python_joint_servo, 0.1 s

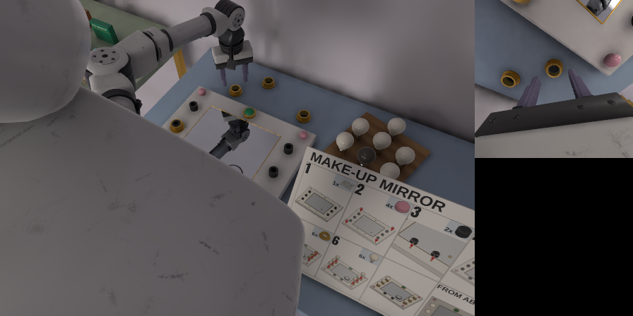R joints -61 89 99 75 89 80 120, 799 245 56, 1 0 -100, -71 70 0, 56. Torso joints 671. Base. Camera 164 -209 787, 44 33 -83, 53 -85 -6
arm.servo_j([-1.066, 1.549, 1.736, 1.315, 1.555, 1.400, 2.102])
arm.gripper.move(0.056)
torso.move(0.671)
base.move(0.000, 0.000, 0.000)

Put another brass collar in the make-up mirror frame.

arm.servo_j([-1.065, 1.531, 1.750, 1.310, 1.568, 1.381, 2.102])
